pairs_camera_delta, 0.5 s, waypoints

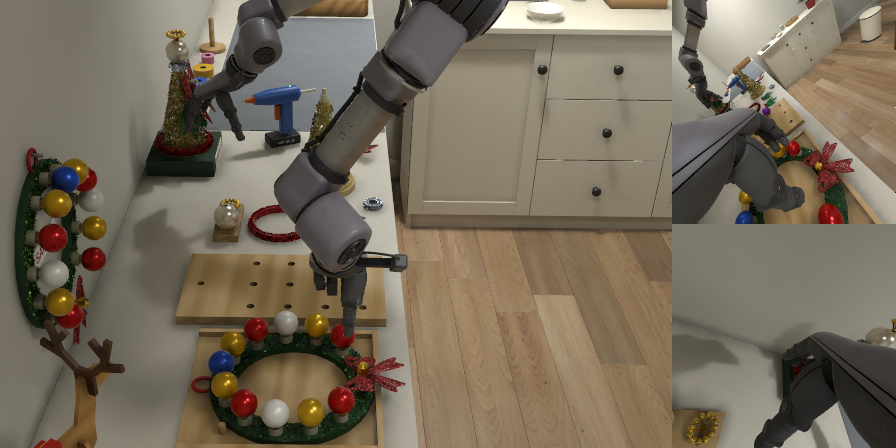R -248 -191 1837, -1 86 51, -92 -21 33, 96, tips 15 -12 123, 26 105 124, 5 106 125, -16 106 122, -40 102 103. L 21 126 1289, -1 86 51, -8 51 -86, 59, tips 15 -10 124, 24 -84 125, 5 -84 125, -11 -40 66, -27 -38 59. Base. Camera 935, 1 -86 -51

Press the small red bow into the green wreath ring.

done
